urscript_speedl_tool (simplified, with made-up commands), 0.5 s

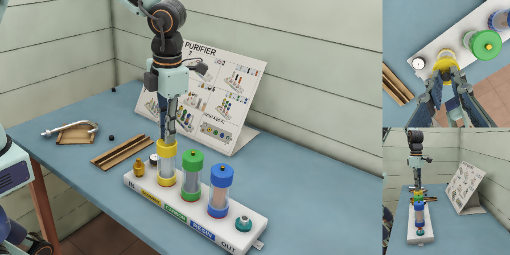R -41 443 696, 0 100 1, 52 0 -86, 16. Base. Camera 1471, 2 52 85, 100 -4 0

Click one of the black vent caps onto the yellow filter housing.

speedl(in_tool([-0.001, 0.000, 0.024, 0.00, 0.00, 0.00]), a=5)
rq_move(240)
set_base([0.000, 0.000, 0.000])
